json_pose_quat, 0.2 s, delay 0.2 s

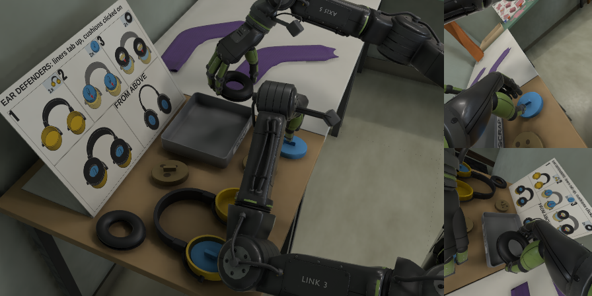R 620 -56 129, -1 -1 -100, 44 90 -1, 76, tips 15 3 126, 21 94 126, 4 94 126, -13 91 122, -27 92 108. L 462 -65 63, 3 -10 -99, -26 96 -10, 21, tips 15 -29 124, 21 -65 126, 4 -65 125, -12 -65 122, -27 -67 109. Camera 135 601 760, 43 -54 -72, -78 -63 1
{"right": {"position": [0.620, -0.056, 0.129], "rotation": [0.002, -0.226, -0.974, 0.004], "gripper": 0.076, "thumb": [0.015, 0.003, 0.126], "index": [0.021, 0.094, 0.126], "middle": [0.004, 0.094, 0.126], "ring": [-0.013, 0.091, 0.122], "little": [-0.027, 0.092, 0.108]}, "left": {"position": [0.462, -0.065, 0.063], "rotation": [0.010, -0.133, 0.990, -0.052], "gripper": 0.021, "thumb": [0.015, -0.029, 0.124], "index": [0.021, -0.065, 0.126], "middle": [0.004, -0.065, 0.125], "ring": [-0.012, -0.065, 0.122], "little": [-0.027, -0.067, 0.109]}}

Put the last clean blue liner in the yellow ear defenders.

{"right": {"gripper": 0.061, "thumb": [0.017, 0.042, 0.122], "index": [0.020, 0.069, 0.126], "middle": [0.006, 0.083, 0.126], "ring": [-0.012, 0.087, 0.122], "little": [-0.027, 0.094, 0.107]}, "left": {"position": [0.461, -0.065, 0.038], "thumb": [0.015, -0.028, 0.124]}}
